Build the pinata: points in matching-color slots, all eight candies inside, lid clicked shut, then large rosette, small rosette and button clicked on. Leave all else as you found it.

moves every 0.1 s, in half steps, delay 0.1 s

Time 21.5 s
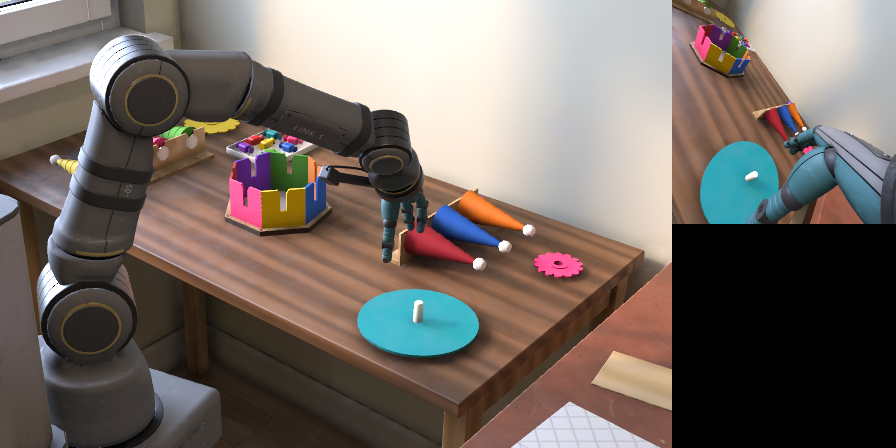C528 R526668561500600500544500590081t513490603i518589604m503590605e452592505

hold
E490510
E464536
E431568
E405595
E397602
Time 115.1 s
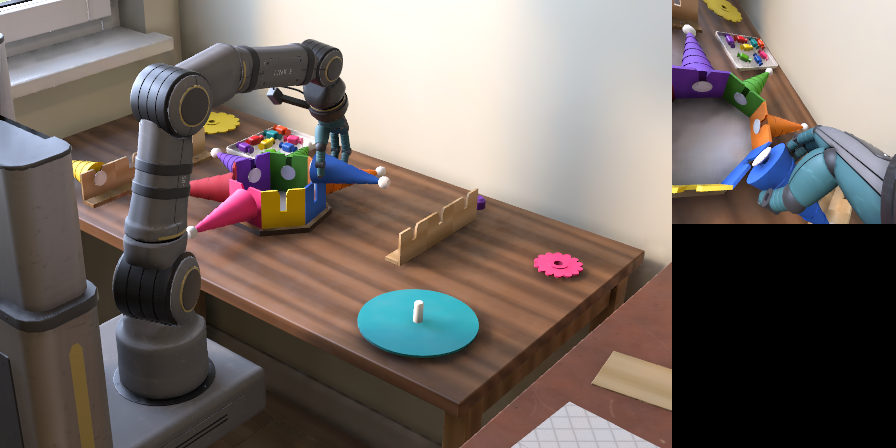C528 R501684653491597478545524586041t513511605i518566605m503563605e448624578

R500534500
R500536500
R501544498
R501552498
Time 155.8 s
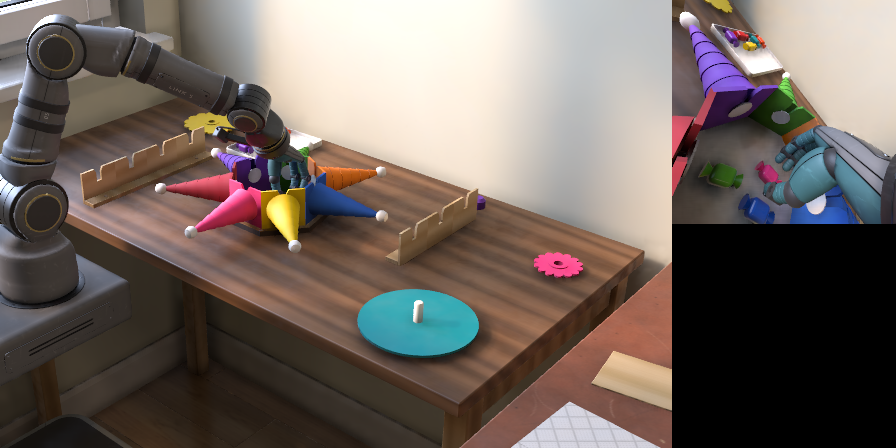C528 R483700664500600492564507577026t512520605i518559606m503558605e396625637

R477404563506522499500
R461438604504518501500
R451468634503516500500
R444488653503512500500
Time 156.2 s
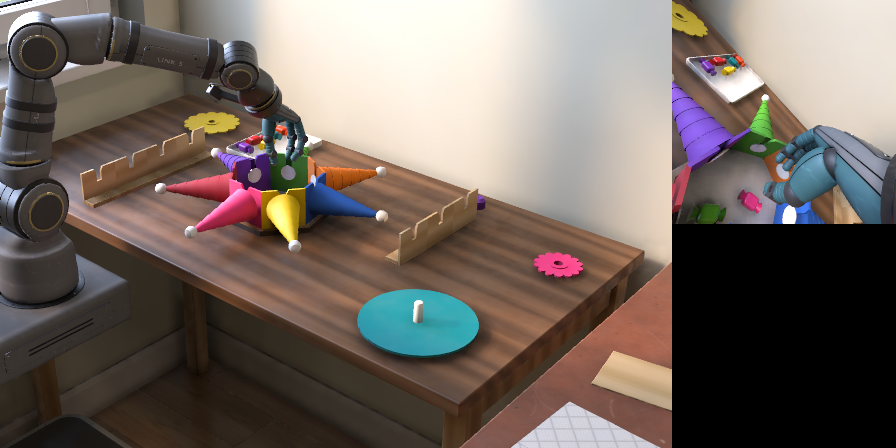C528 R480684672499600495572504569025t512521605i518559606m503559605e390623633

R441498661503512500500
R439502662506512499500
R439508660506512499500
R442528649506516499500
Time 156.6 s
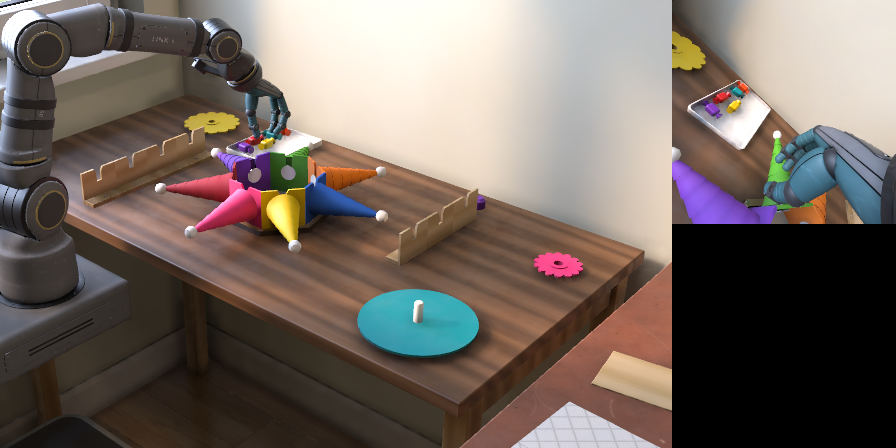C528 R472683694499600495576504565025t512521605i518559606m503559605e389624637

R447546636506520499500
R460556605506520499500
R472550574506518499500
R484536541504512498500
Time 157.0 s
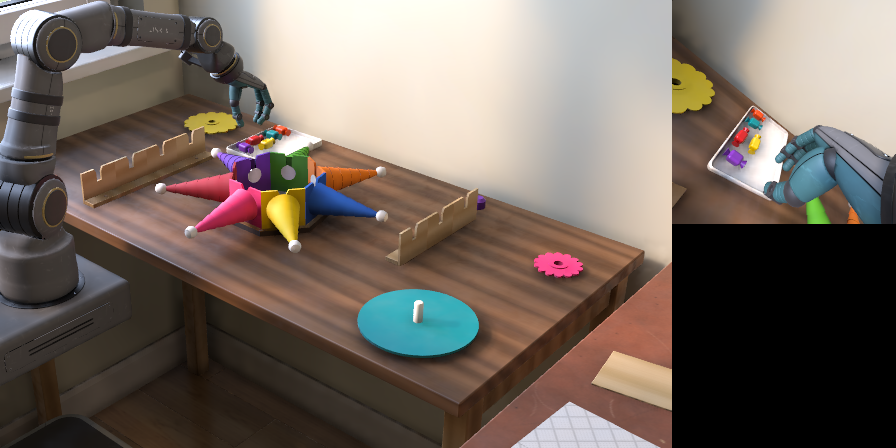C528 R462689720499600498583502556025t512521605i518559606m503559605e390626648

R491520521
hold
R500502503
hold
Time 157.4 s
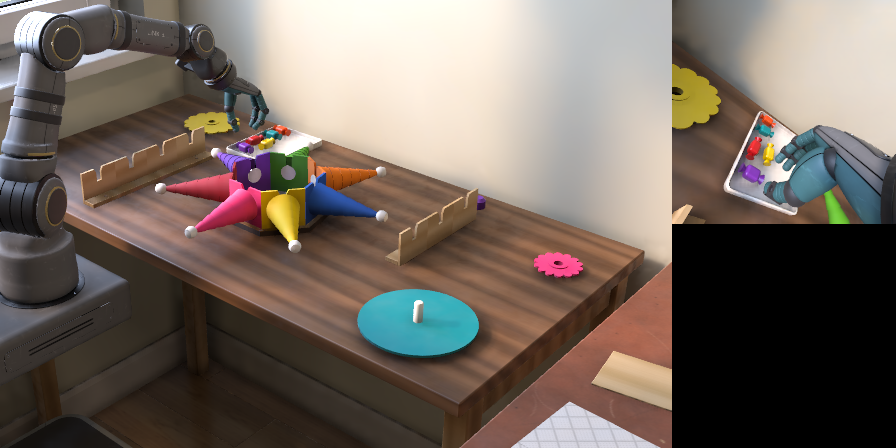C528 R460693726500600500585500552025t512521605i518559606m503559605e390628652

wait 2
R501510506
R500524510e497506518
R499544517
R498558519502502501500
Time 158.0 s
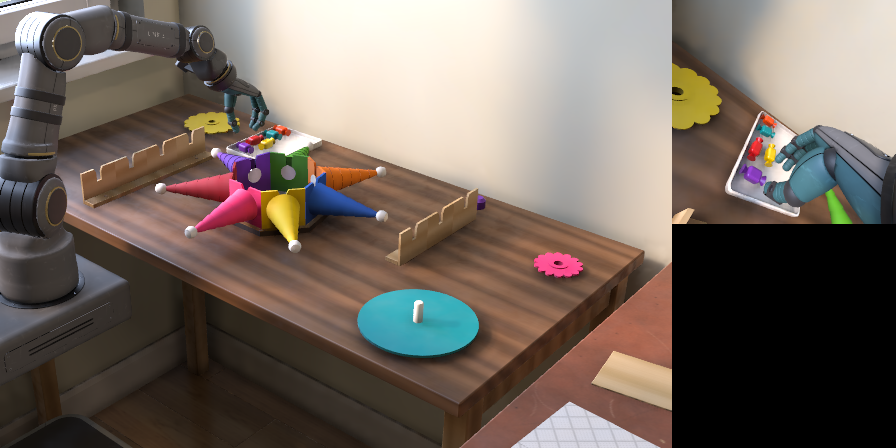C528 R460694726500600500586500552025t512521605i518559606m503559605e390628653

R499558514
R500548510t500503500i500496500m500498500
R500530503500500500500t500505500i500494500m500496500
R502516501t500505500i500494500m500496500
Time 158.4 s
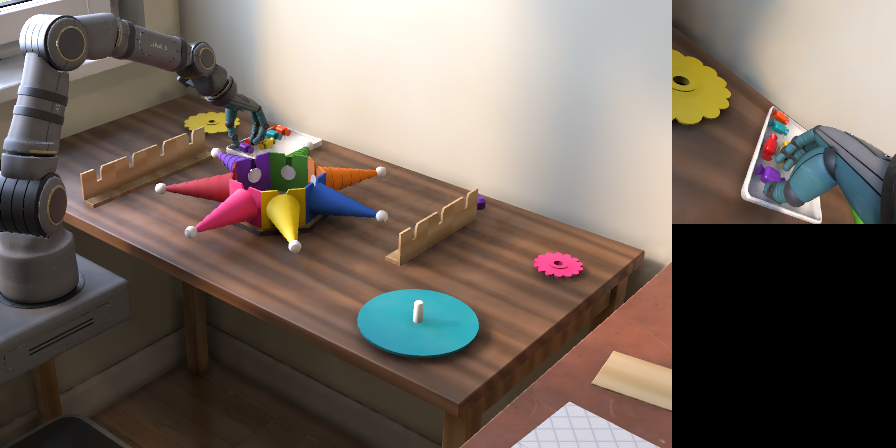C528 R460704729500600500586500551024t512521605i518558606m503558605e390630658

R500506500t500505500i500494500m500496500
Rt500503500i500494500m500496501
Rt500503499i500497499m501500500
Rt501507498i499496498m500500499
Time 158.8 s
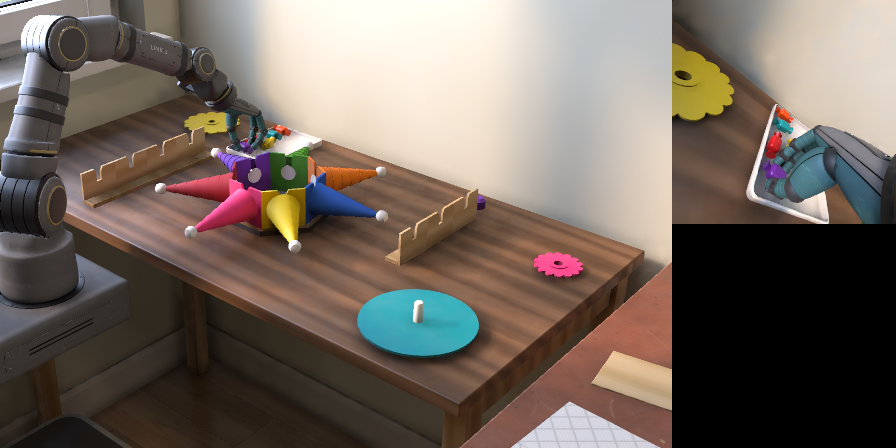C528 R460705730500600500586500551016t512525605i518552606m503554605e390631659

Rt501509497i499496498m500499499
Rt501510497i499494498m500497499
Rt501508498
Ri500493498
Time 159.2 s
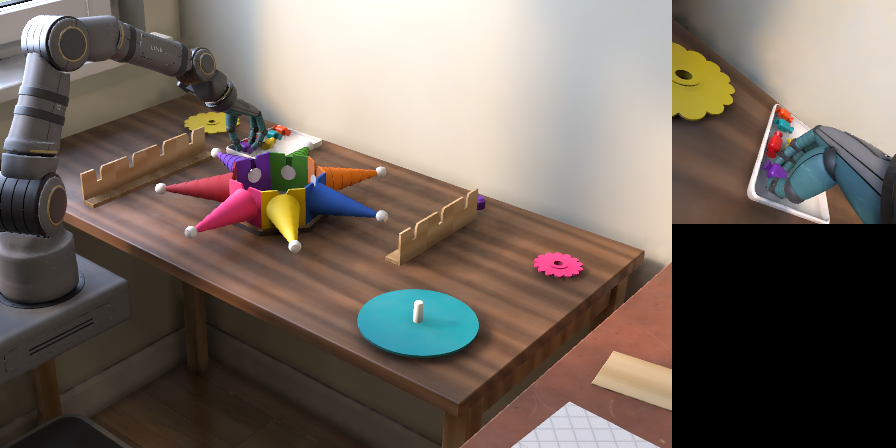C528 R460706730500600500586500551014t512526604i518552606m503554605e390631659

R501492498
R501478498
R506450489500504500500
R513420470499512502500
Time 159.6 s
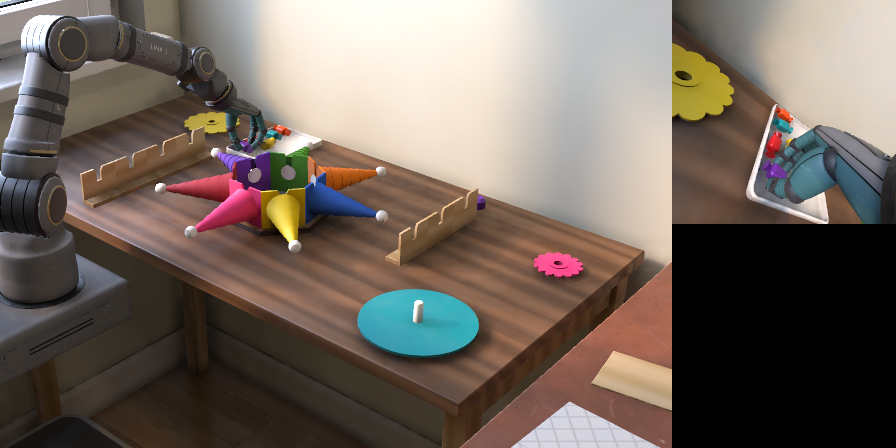C528 R460705729500600500586500551014t512526604i518552606m503554605e390630658

R524398443499520502500
R532394411498528503500
R543410384499528504500t502509498
R551440363499526504500t502510497i499493498m500497499
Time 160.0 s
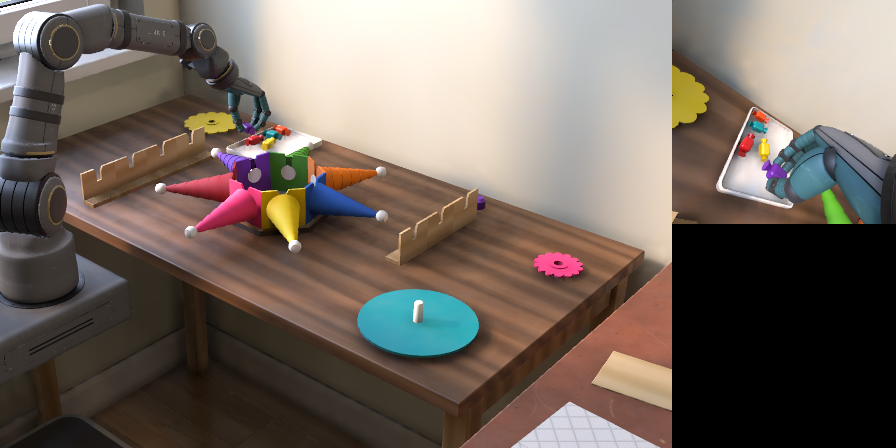C528 R462691722499600500590501544014t512526604i518552606m503554605e389627652

R557470350498520503500t502511497i499492498
R559490344498518503500t502512497
R557500342498516503500
R556506347498518503500t501511497i500491497
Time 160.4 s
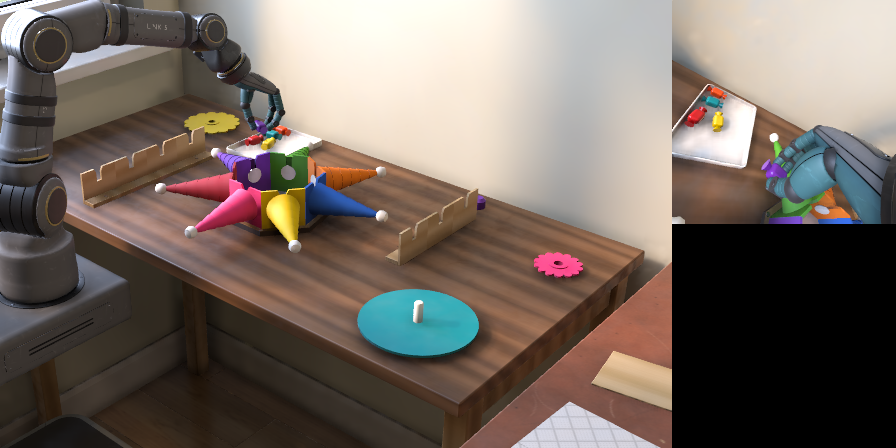C528 R469683702497600500595503533014t513526604i518552606m503553605e388624640

R549522366498522503500
R537548402499526504500
R523576440499528504500
R512602471499526504500
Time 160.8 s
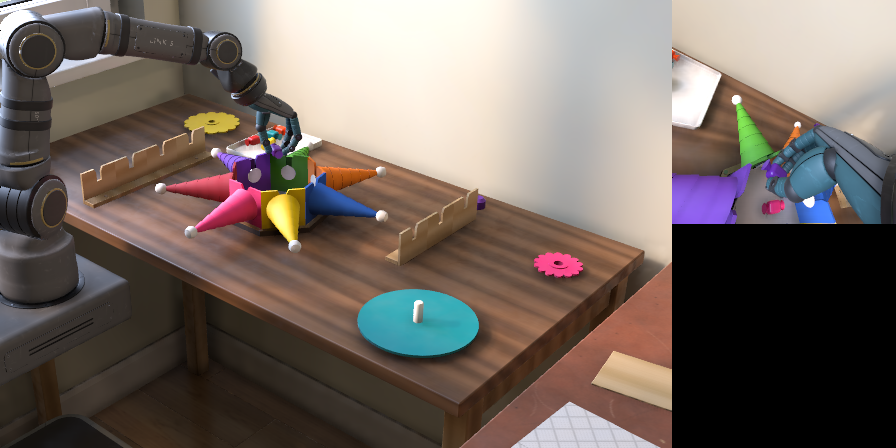C528 R478686677495600500598505520014t513526605i518552606m503554605e387623634

R504602491498520503500t501508498i499494498
R501586498
R502556501t501504499i500497499m500499500
Rt500501500i501500500m500501500
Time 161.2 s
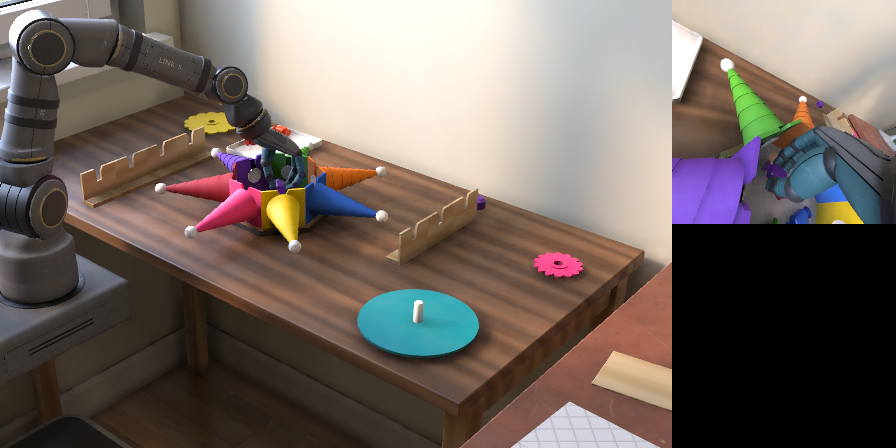C528 R480702673493600500599507508014t512526605i518552606m503553605e390624639

Rt500499500i500501500
R500500500t500499500i500501500m500502500
Rt500498500i500502500m500502500
Rt500497500i500503500m500503500
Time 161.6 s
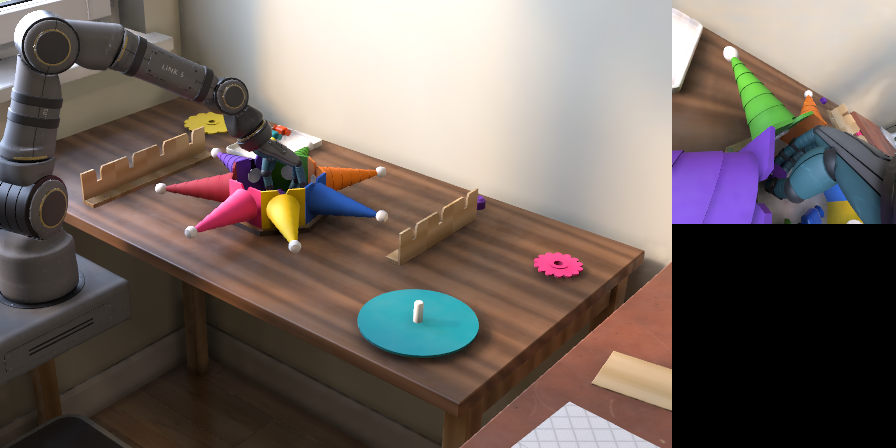C528 R480705673493600500599507508017t512524605i518553606m503555605e391625641

Rt500496500i500506500m500504500
Ri499504500m500502500
hold
R502498501
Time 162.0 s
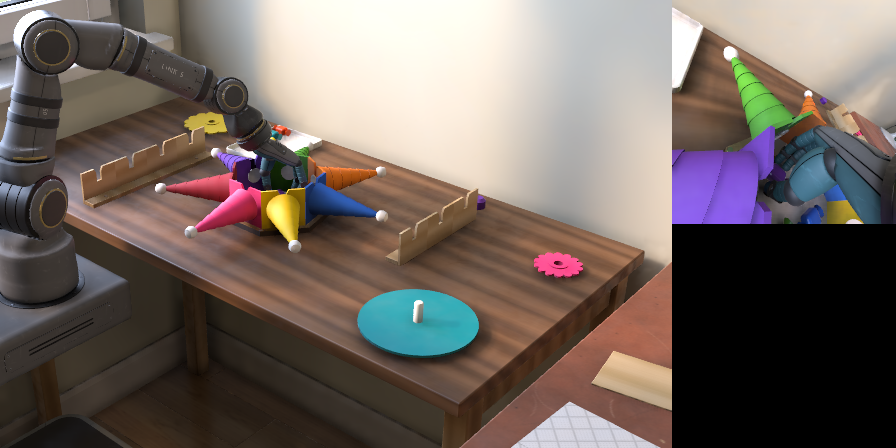C528 R480705673493600500599507508025t512521605i518558606m503559605e391625641

R500486500
R500468500500502500500
R500434500504510501500
R500406503506518502500i500499499
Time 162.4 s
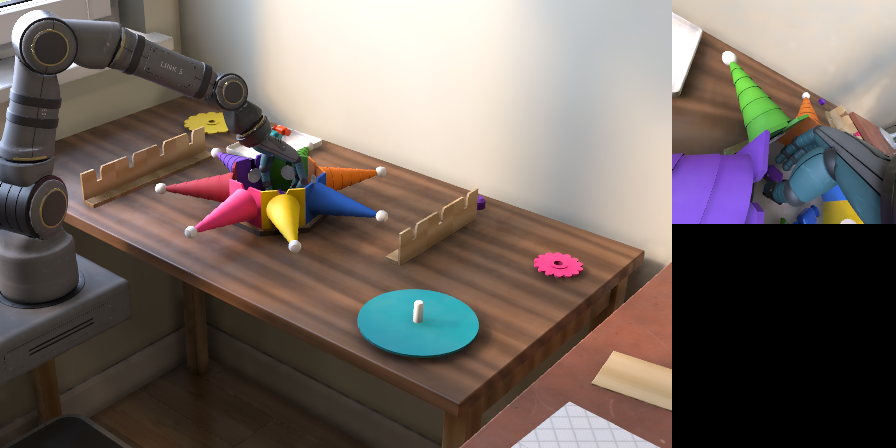C528 R480702673493600500599507507026t512520605i518559606m503559605e391624640

R496394525510526503500
R490402550510528503500
R479430590510526503500
R472460622509522502500
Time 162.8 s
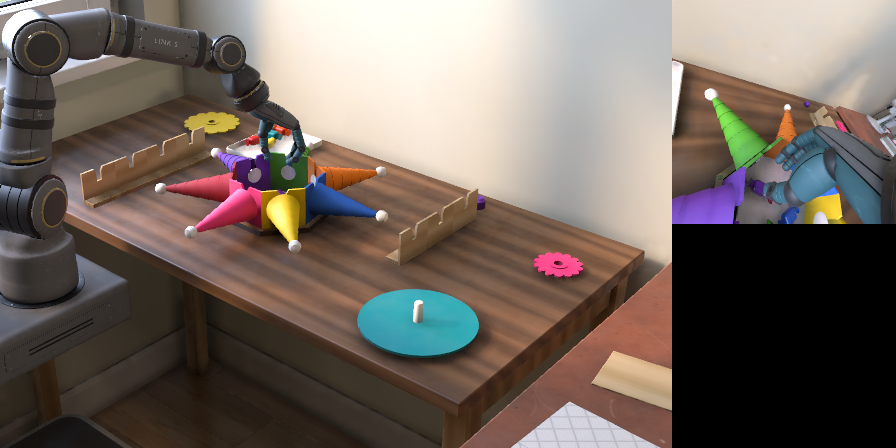C528 R479688676492600505600508496026t512520605i518558605m503559605e388623637

R467484646506518502500
R465496655506518502500
R464504656507518500500e508536599
R464514653509520502500
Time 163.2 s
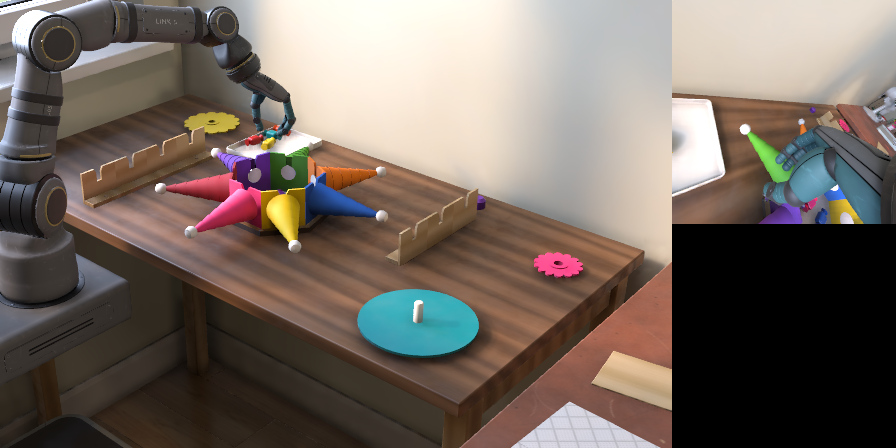C528 R474683701492599511598510483026t512520605i518558605m503559605e390626647

R467530643510524500500
R469546627512528501500
R477550596511526498500
R485544566510522500500
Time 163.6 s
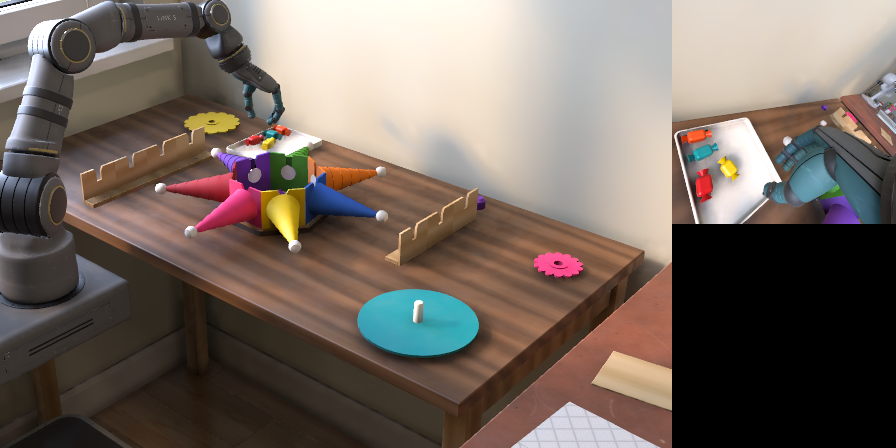C528 R468688724493598517595511470026t512520605i518558605m503559605e391634663

R492530537
R495516519504508501500
hold
R502502501
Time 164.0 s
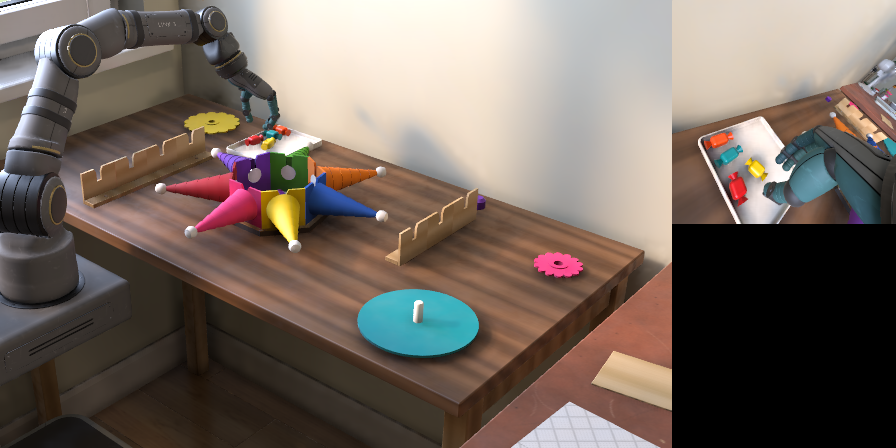C528 R467693731495598521592512463026t512520605i518558605m503559605e392638669

hold
hold
hold
R504504501496494499500
R508510506491488496500
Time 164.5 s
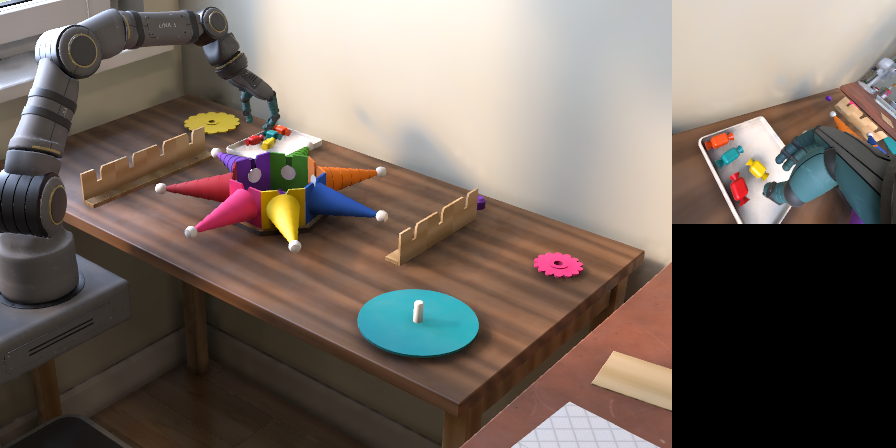C528 R467693731495598521592513463026t512520605i518558605m503559605e392639670

R514522511482480494500
R521532516474472491500
R524544518472470491500
R522552517473472489500
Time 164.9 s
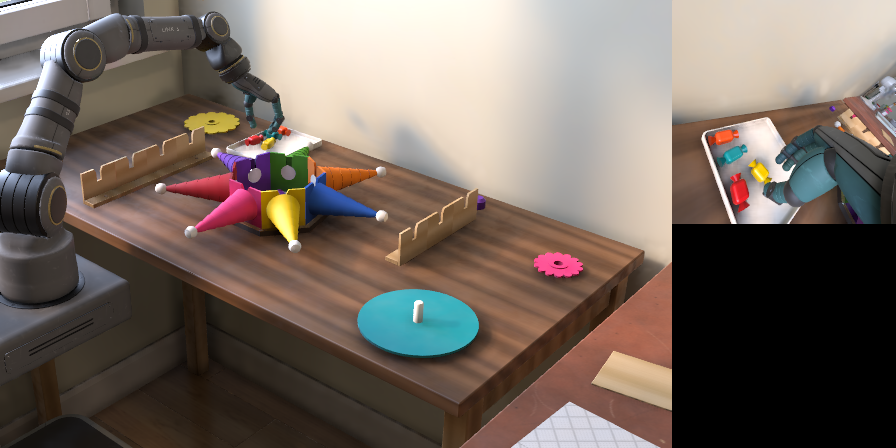C528 R469697732497599510596506473026t512520605i518558605m503559605e393641672

R513550512483480492500
R508542506t500504499i500498500m500497500
R502526501497496498500t500507499i500496500m500495500
R501514498t500506500m500495500
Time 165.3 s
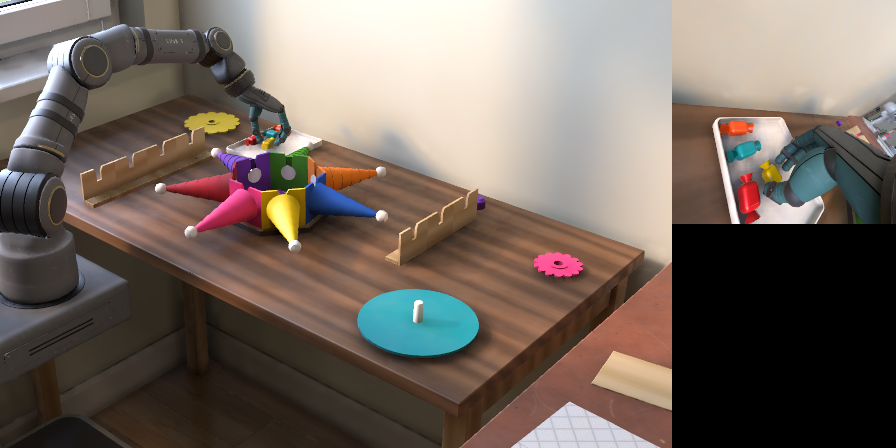C528 R472705734500600500599500483023t512522604i518557605m503557605e394646676

Ri500496500m500495500
R501502498t500499500i500500501m500495500
Ri500501500m500497500
Rt501505498i500498499m500500499
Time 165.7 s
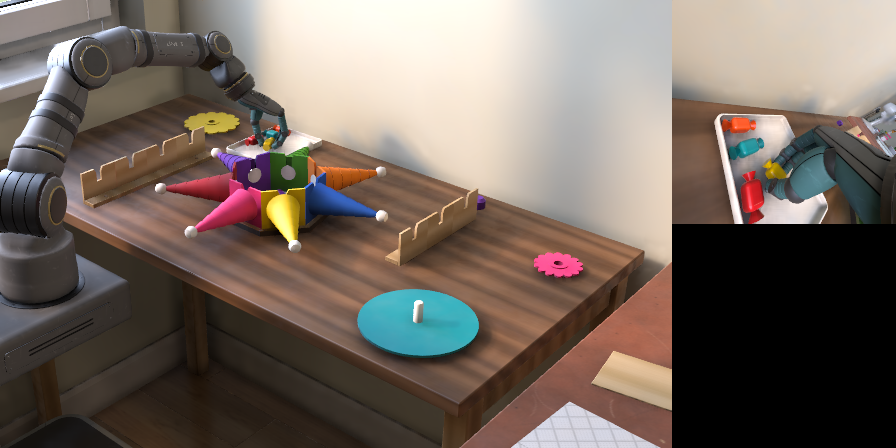C528 R472706734501600500599499483017t512524605i518554606m503552606e394647677

Rt501511497i500495498m500499499
Rt501513497i500493498m500498499
hold
Rm500496498
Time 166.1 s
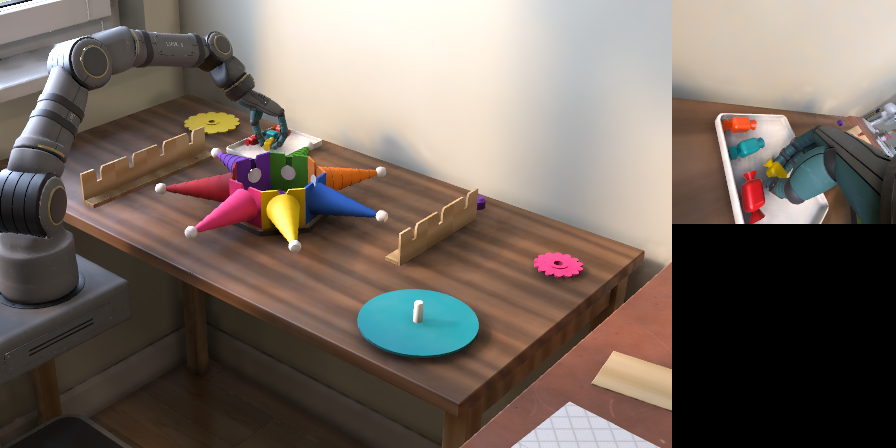C528 R472706734501600500599499483014t513527604i518554605m503553605e394647677

R503490500t501510497
R501478498
R502452487502502501500
R503422467500506503500
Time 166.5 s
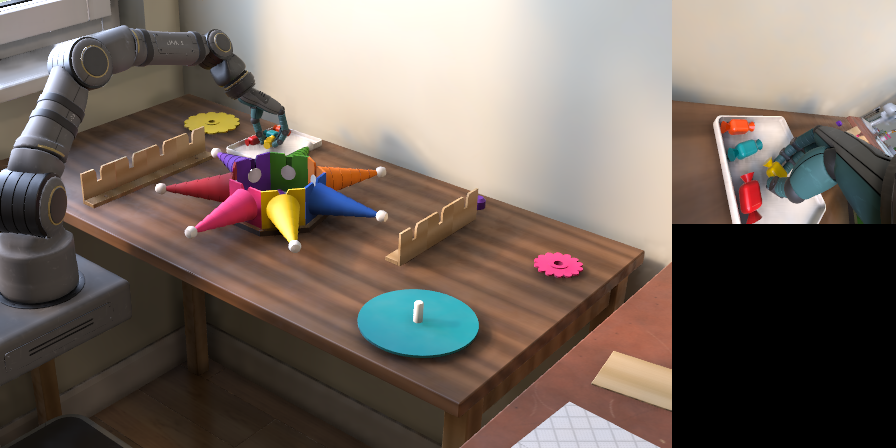C528 R472705734501600500599499483014t513527604i518554605m503553605e394646677

R507402435502510504500
R508398403502512504500
R510414374501514506500
R513438354499512504500
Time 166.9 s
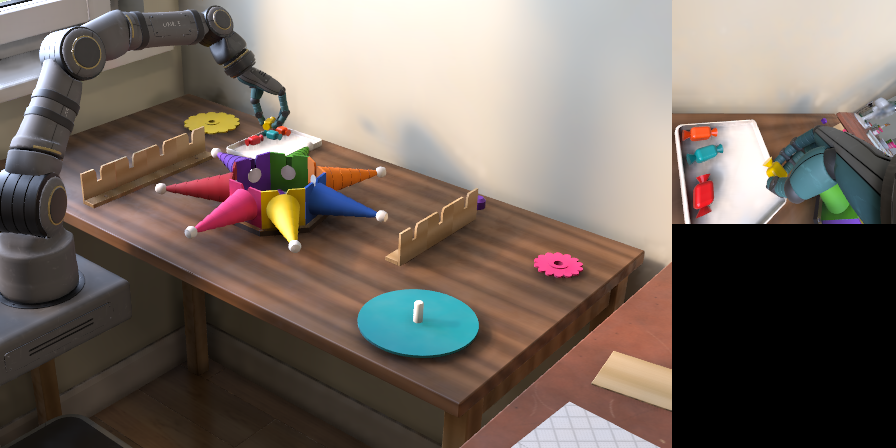C528 R472689723499600501598501478014t513527604i518554605m503553605e393640670

R514464342499510504500
R515484335500508503500
R514498332500510503500
R512506333499510504500
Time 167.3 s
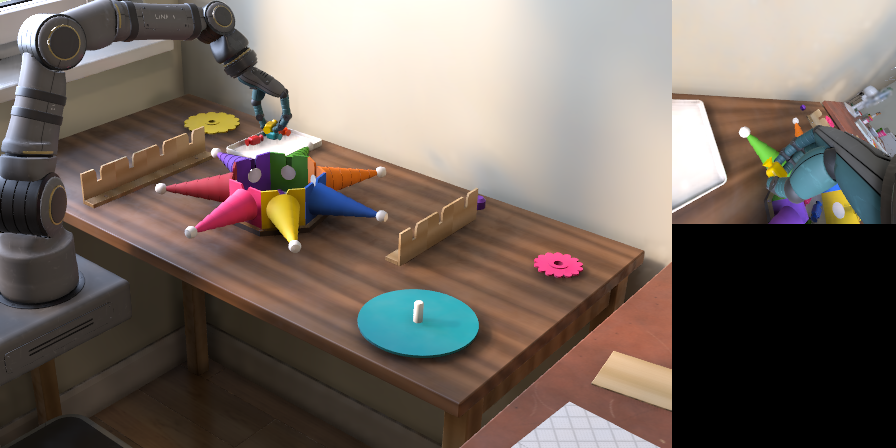C528 R474683698497600502596503473014t513527604i518554605m503553605e390629655

R512522338499512504500
R512542348501514506500
R511566373501514506500
R507588408501512506500
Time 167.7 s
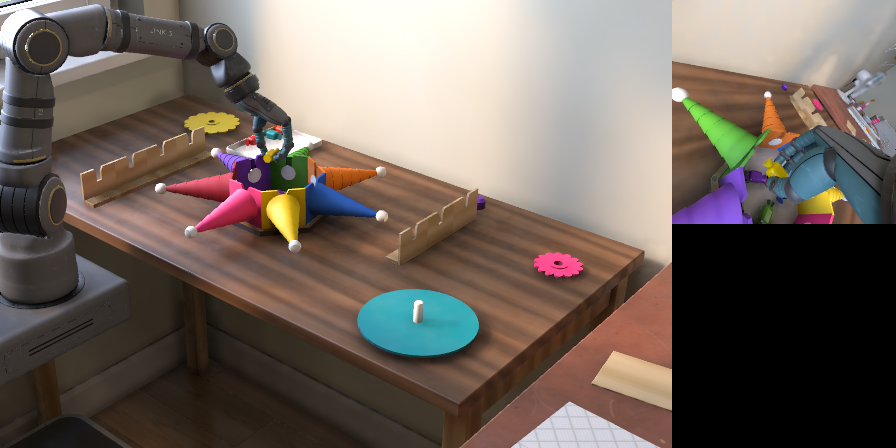C528 R476687672495600503594505466014t513527604i518554605m503553605e387624638

R505592444500508503500
R503580472499506502500
R501552488t500505499i500497499m500498499
Rt500501500i500499500m500499500
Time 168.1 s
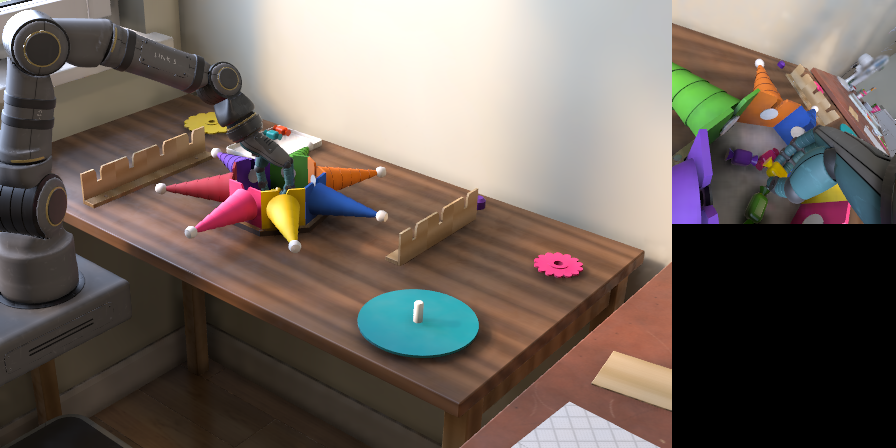C528 R477700663494600503592507462014t513527604i518554605m503553605e388624637

Rt500499500i500501500m500501500
Rt500499499i500503500m500502500
Rt500499499i500504500m500503500
Rt500498500i500505501m500504501
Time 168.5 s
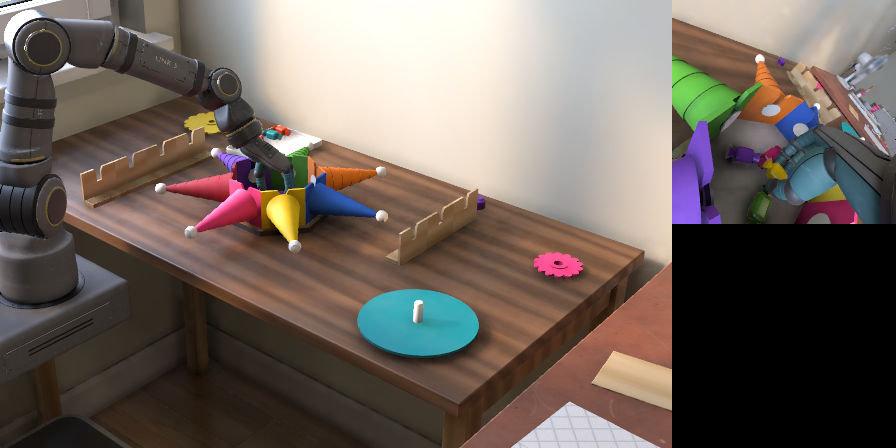C528 R477702662494600503592507461016t512524605i518553604m503553605e389624638

Rt501497500i500507501m500506501
Rt501498500i500508502m500506501
Ri500508502m500506501
Ri500508502m500506501
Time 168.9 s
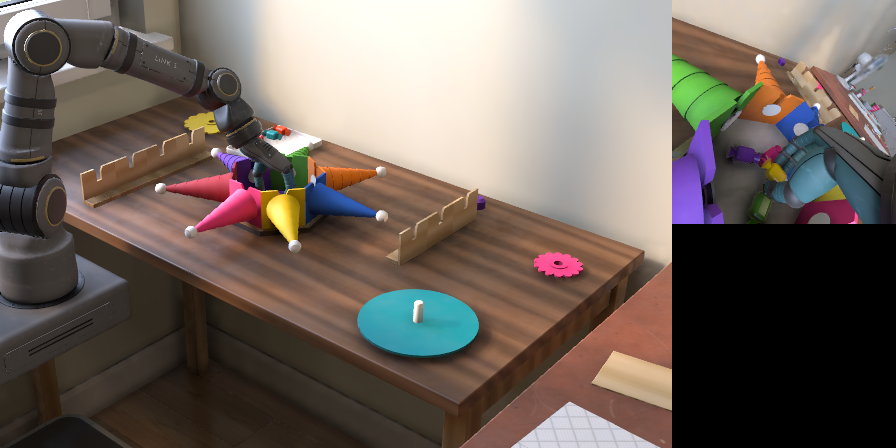C528 R477702662494600503592506461022t513521604i518555604m503556604e389624638

R502506501t500501500i500508502
R502496501i500508501
R500480503i500509501m499502501
R498448519503504500500i500508501
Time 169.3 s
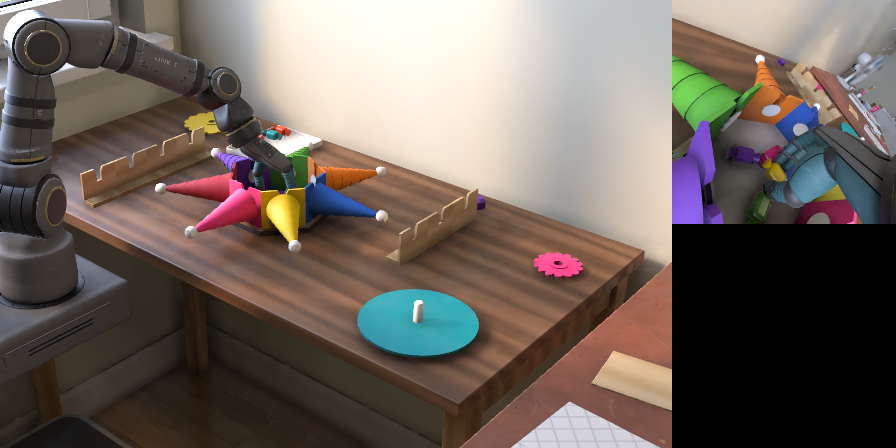C528 R477702662494600503592507461025t513522604i518559605m503560605e389624638

R495414544505508496500t500499500i500501500m500498500
R489398577508512493500i500495500m501497500
R485400609508514493500i500494500
R480424638508512493500
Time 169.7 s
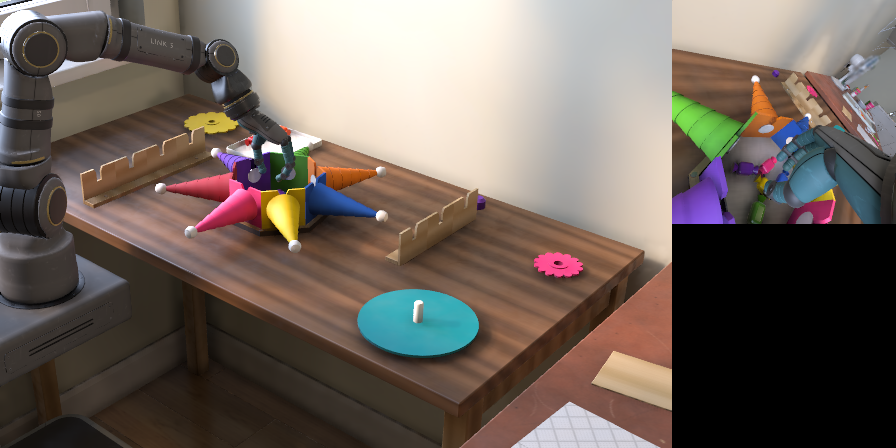C528 R476689670496600506590506457026t513522604i518561605m503559605e387623636

R479450657506512495500
R476474667505510494500t500499500
R475490672504508495500
R475504672505508494500
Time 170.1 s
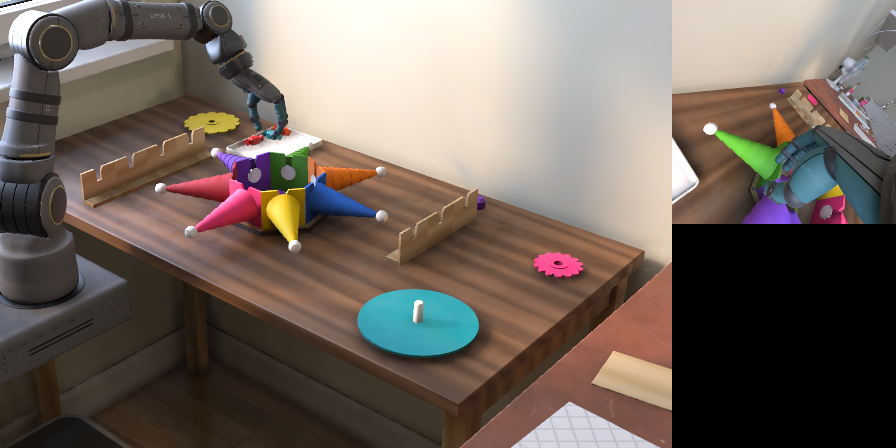C528 R473681691500600509588504452024t513521604i518558605m503558605e388626648

R476516667505508494500
R477536659508512493500
R478556644509512492500
R483564615509512492500
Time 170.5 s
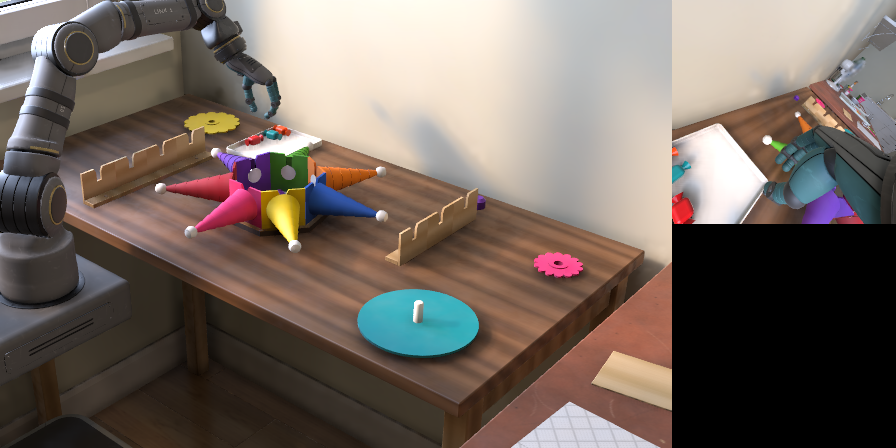C528 R469683722504599511584502447025t513521604i518558605m503558605e391636667

R487560583506510492500
R494542548505508494500
R498524526
R500510510
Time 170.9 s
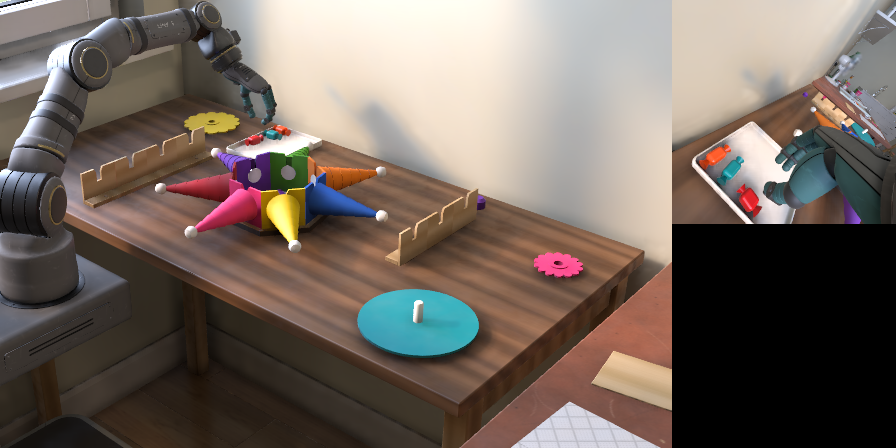C528 R467693736509599514581500442025t513521604i518558605m503558605e394648678

hold
hold
R501500498
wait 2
R497508500500498500500
R492518504500496500500
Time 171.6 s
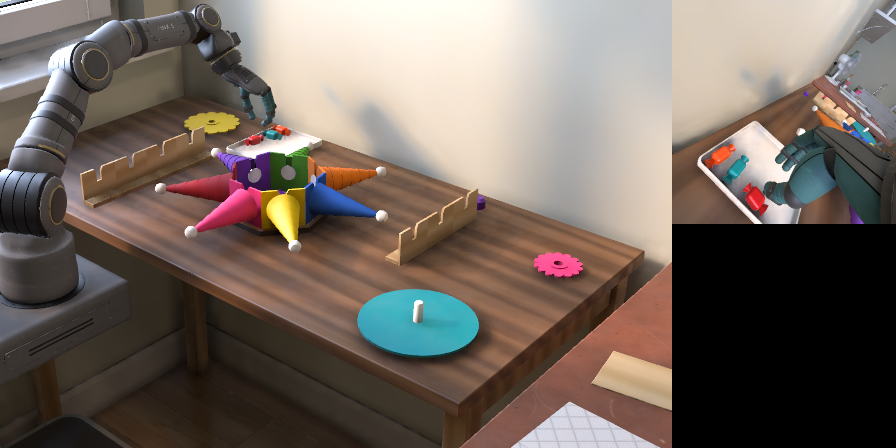C528 R467694737510598514581500441025t513521604i518558605m503558605e394649679

R487536508500492500500
R484548508500490500500
R488548506
R496540502
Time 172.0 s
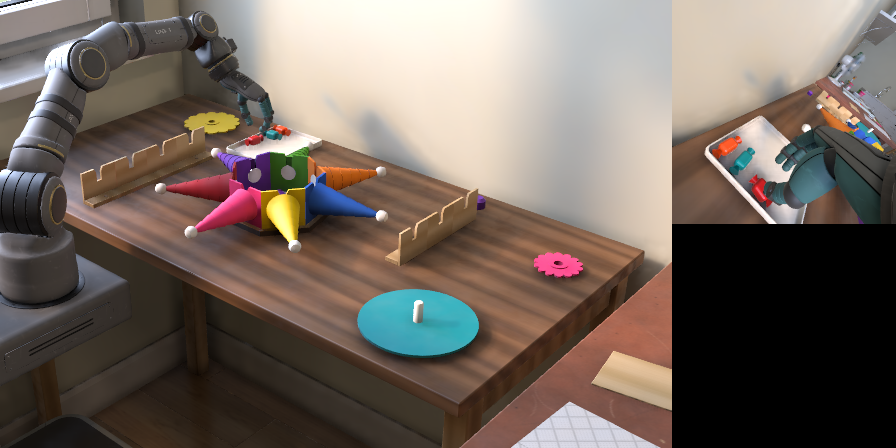C528 R465698738510598514583500444025t513521604i518558605m503558605e392648679

R510524493
R524514485
R521510486
R510512493t500501500i500497500m500497500
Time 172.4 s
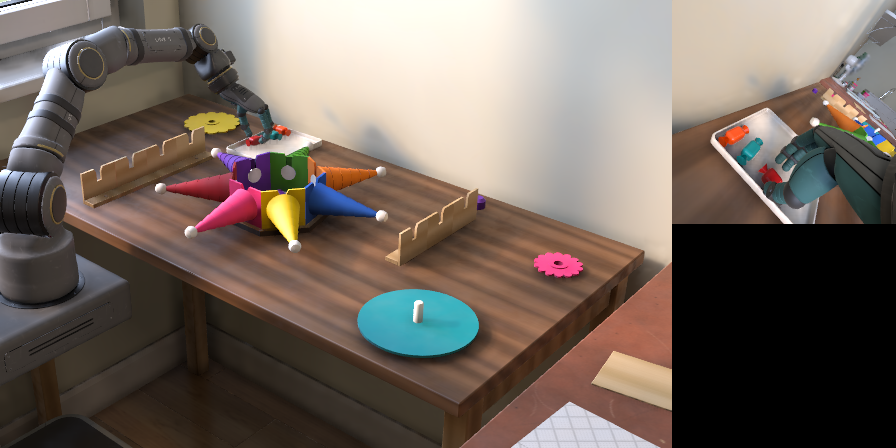C528 R466704737509598515584500446025t513521604i518558605m503558605e392649679

R501512498t500504500i500494500m500495500
Rm500495500
R500504500i500494500m500495500
Rt500503501i500494500m500495500
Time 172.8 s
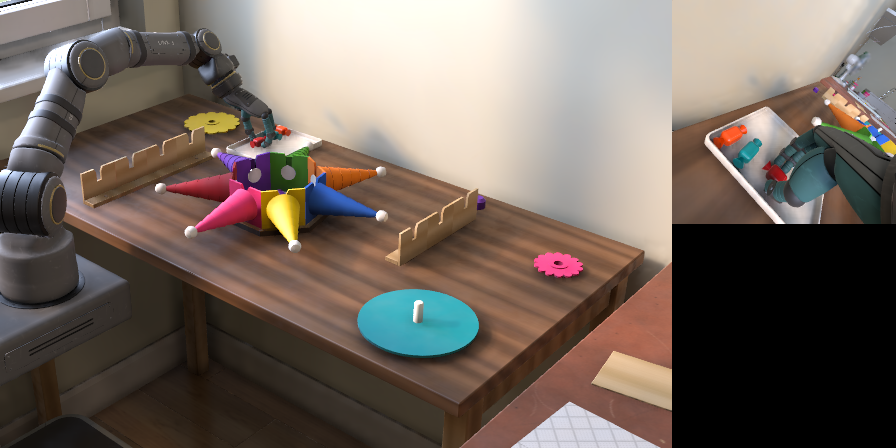C528 R467705736509598515584500446018t513523604i518554606m503554605e392649679

Rt500498501i500499500m500495500
Rt500499500m500494500
Rt500506498i500495498m500499499
Rt501512497i500492498m500500499
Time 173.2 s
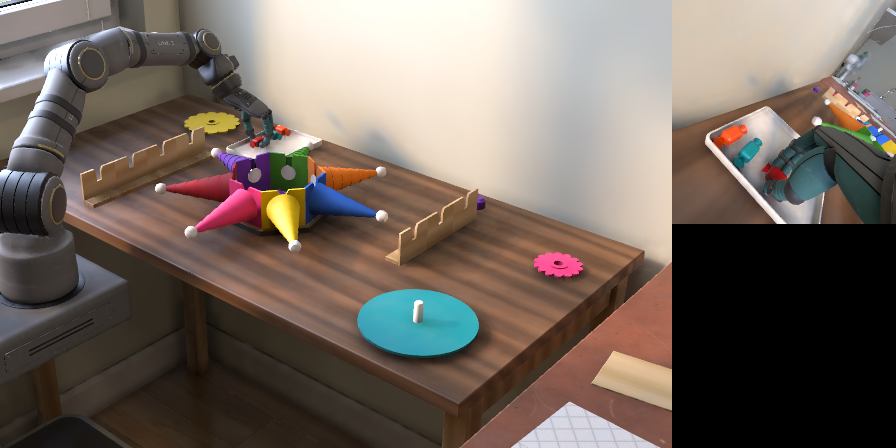C528 R467706736509598515584500446016t513521605i518551606m503549606e392649679

Rt501515496i499491497m500499498
Rt501513497
R501492498m500497499
R501480498
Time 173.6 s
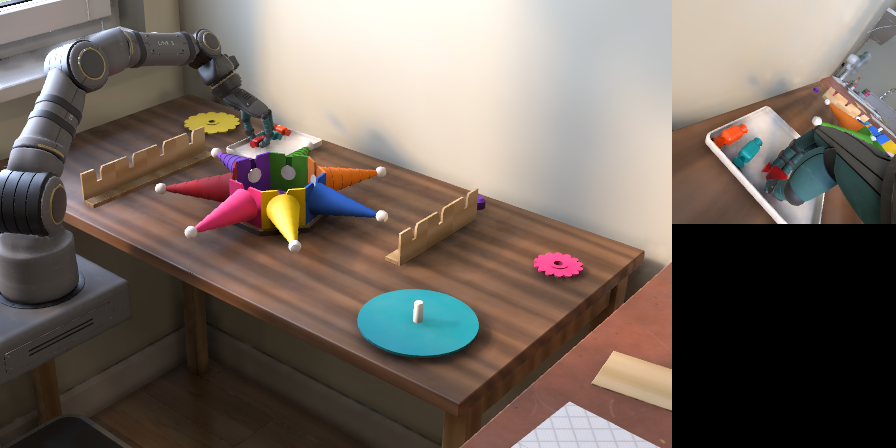C528 R467706736509598515584500446014t512524604i517550605m503550605e392649679

R501454488500494500500
R505424471499482502500
R506402442496470505500
R510394414495460506500
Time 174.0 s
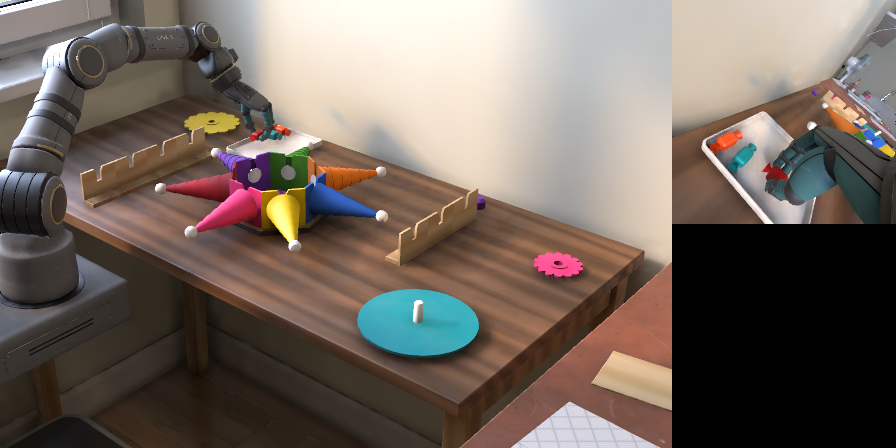C528 R467700735509599515585500448014t512524605i517550605m503550605e392646677

R512408386495456506500
R513436364495460506500
R514466350496466505500
R514486342495472504500
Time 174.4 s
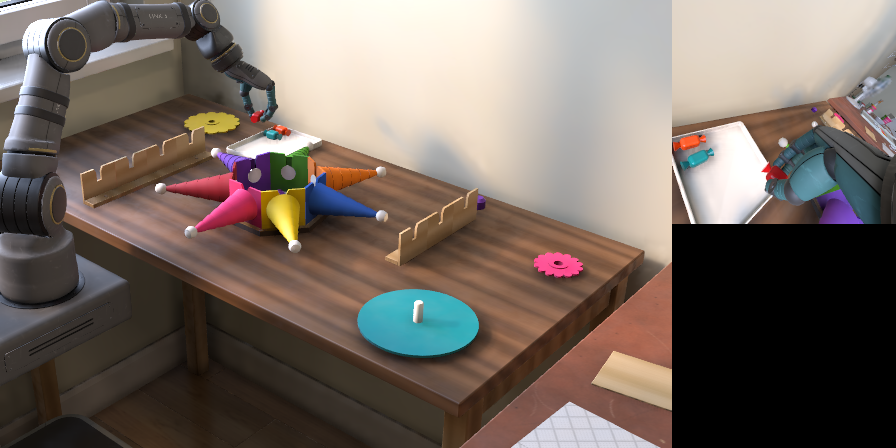C528 R468685719502599514595502469014t512524605i517550605m503550605e389631660

R514496340495474504500
R512500338495474504500
R513506344495474504500
R512512356495470504500
